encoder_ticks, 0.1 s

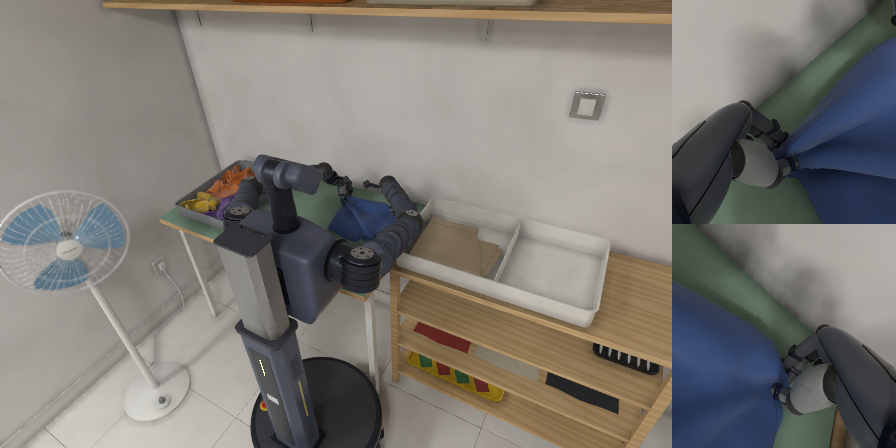R joints 77 2 -84 46 54 -58 45, 724 8 781, -4 0 -100, 99 12 -4, 3, tips 15 35 124, 20 53 125, 4 54 125, -12 49 122, -27 51 109. L joints 76 41 -82 77 59 -55 40, 689 229 803, -1 -4 -100, -100 7 0, 3, tips 18 -38 124, 22 -57 126, 4 -55 126, -13 -49 122, -27 -51 109. Torso joints 581. Base. Camera -640 -687 1880, 64 48 -60, 54 -84 -9
2929,2073,1087,2573,2657,1386,2562,3,15,35,124,20,53,125,4,54,125,-12,49,122,-27,51,109,2914,2512,1113,2929,2719,1421,2505,3,18,-38,124,22,-57,126,4,-55,126,-13,-49,122,-27,-51,109,581,0,0,2048

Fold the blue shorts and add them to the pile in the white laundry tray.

2941,2087,1093,2604,2658,1365,2567,0,16,50,119,20,46,123,5,50,124,-12,49,122,-27,51,109,2920,2515,1117,2936,2724,1411,2503,0,17,-52,119,21,-46,122,4,-51,123,-13,-49,122,-27,-51,109,581,0,0,2048
